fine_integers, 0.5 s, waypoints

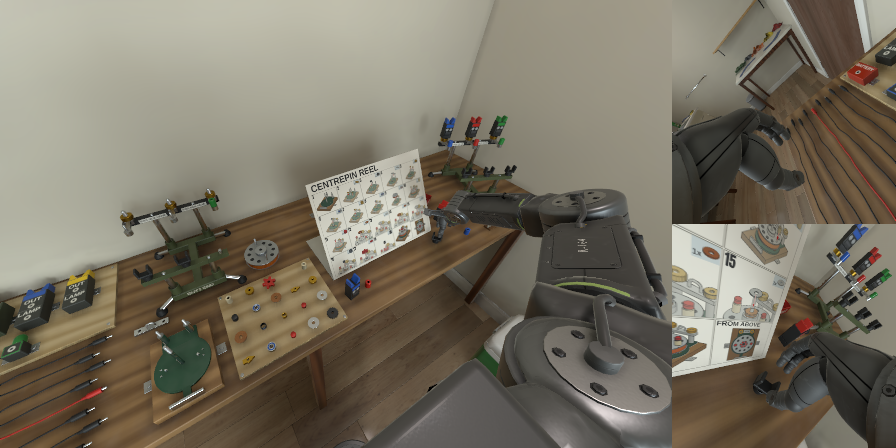R 469 -655 880, 0 0 -100, 63 -78 0, 33, tips 12 17 104, 20 62 105, 5 62 106, -8 34 55, -18 33 50. L 469 684 1043, -1 0 -100, 8 -100 0, 44, tips 12 -11 105, 20 -67 105, 6 -68 105, -8 -34 55, -18 -33 50. Base. Head -30 43. Camera 124 -42 1476, 63 -37 -68, -51 -86 0
46863,-65545,87981,-29620,-10424,5,3264,1202,1652,10444,2030,6195,10522,497,6158,10556,-836,3405,5544,-1826,3271,4964,46868,68429,104340,-31370,-1257,150,4419,1243,-1079,10464,2030,-6725,10511,569,-6792,10487,-794,-3375,5509,-1807,-3316,4978,0,0,0,-5307,7517

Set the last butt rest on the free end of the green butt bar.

46931,-65651,83988,-29623,-10426,12,3235,1216,1713,10446,2028,6199,10520,495,6162,10553,-839,3414,5493,-1798,3286,4944,46899,68407,104334,-31379,-1256,174,4436,1249,-1087,10465,2028,-6740,10512,573,-6797,10483,-793,-3372,5460,-1795,-3325,4975,4,7,-2,-5296,7517
